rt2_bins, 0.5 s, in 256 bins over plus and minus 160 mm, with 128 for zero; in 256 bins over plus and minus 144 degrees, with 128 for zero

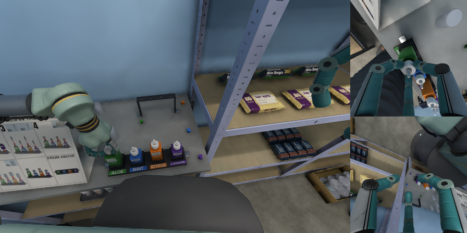R 228 -219 1315, 0 0 -100, -8 100 0, 45, tips 0 -31 147, 26 15 146, -26 15 146. L 330 256 983, 0 0 -100, 97 23 0, 24, tips 0 20 145, 17 -10 145, -17 -10 145. Base. Camera 102 3 1445, 65 2 -76, 4 -100 0

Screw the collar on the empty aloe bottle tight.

0 128 128 128 128 128 128 174 128 128 128 128 128 128 128 128 128 128 128 128 128 128 76 239 128 128 128 129 129 129 128 128 128 128 128 128
